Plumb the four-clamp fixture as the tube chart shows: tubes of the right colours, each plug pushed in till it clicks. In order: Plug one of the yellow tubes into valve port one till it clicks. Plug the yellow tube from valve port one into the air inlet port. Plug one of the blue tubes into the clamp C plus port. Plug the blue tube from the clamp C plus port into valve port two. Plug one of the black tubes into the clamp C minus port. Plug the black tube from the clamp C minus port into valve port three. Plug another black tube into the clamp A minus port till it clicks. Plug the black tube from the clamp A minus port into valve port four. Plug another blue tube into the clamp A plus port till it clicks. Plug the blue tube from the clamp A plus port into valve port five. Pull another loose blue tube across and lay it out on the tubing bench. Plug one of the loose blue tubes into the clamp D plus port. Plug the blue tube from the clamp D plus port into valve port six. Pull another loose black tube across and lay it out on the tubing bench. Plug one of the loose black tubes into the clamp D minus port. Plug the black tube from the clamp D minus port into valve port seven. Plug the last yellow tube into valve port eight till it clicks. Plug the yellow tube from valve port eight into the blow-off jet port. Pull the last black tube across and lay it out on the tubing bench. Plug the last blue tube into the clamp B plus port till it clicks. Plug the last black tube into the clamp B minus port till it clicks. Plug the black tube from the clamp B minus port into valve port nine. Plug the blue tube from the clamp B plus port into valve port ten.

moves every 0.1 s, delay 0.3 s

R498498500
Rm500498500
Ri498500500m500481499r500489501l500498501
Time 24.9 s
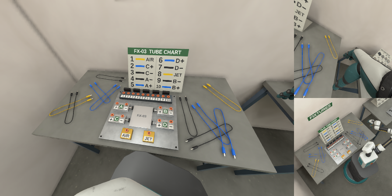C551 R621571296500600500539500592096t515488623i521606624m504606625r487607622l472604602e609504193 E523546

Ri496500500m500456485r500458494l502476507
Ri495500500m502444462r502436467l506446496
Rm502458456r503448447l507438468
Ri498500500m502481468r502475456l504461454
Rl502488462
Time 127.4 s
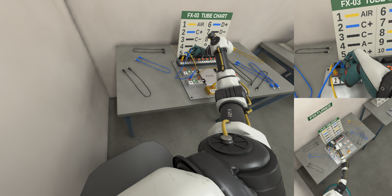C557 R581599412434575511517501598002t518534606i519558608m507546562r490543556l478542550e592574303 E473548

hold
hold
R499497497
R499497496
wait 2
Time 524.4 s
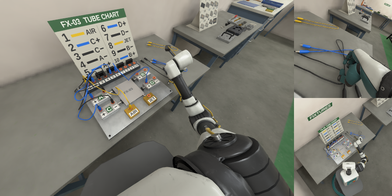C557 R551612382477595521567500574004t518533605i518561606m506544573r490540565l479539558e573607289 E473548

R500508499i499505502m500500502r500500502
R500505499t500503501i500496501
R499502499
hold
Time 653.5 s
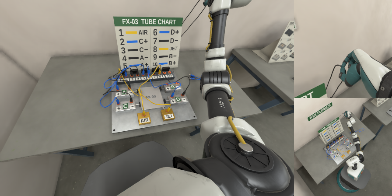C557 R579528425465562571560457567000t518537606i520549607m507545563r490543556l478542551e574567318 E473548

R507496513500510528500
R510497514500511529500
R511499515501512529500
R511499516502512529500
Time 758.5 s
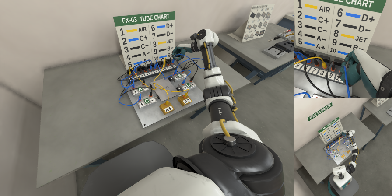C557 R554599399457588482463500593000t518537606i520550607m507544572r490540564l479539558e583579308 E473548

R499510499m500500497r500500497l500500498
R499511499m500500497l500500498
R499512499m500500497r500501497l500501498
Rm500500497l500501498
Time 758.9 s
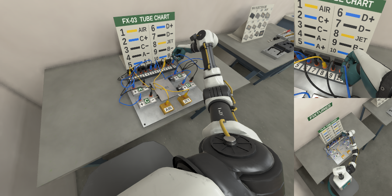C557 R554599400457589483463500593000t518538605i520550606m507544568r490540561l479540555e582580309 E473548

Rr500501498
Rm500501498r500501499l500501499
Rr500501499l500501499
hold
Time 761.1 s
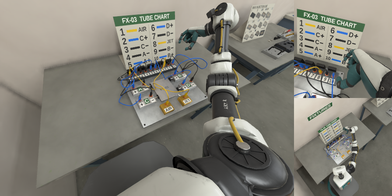C557 R561572401456589488467496594041t515508617i515585618m506544574r490540566l479539559e583568313 E473548

R497497498501501500500
R499498498
hold
hold
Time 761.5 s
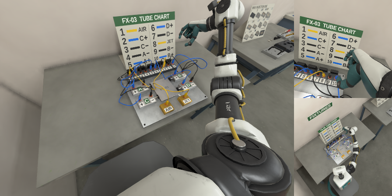C557 R558567399456589492470493595041t515508617i515585618m506544574r490540566l479539559e585568311 E473548

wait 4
R500499499
hold
hold
R499498498
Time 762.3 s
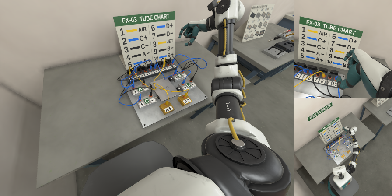C557 R558567398456589493470493595041t515508617i515585618m506544574r490540566l479539559e585568311 E473548

hold
hold
hold
hold
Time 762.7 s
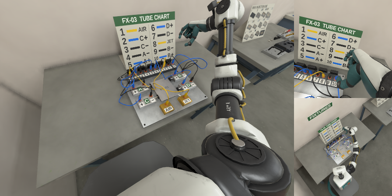C557 R558567399456589493470493595041t515508617i515585618m506544574r490540566l479539559e585568311 E473548

hold
hold
hold
hold
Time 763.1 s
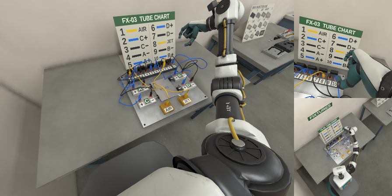C557 R558567399456589493470493595041t515508617i515585618m506544574r490540566l479539559e585568311 E473548

done
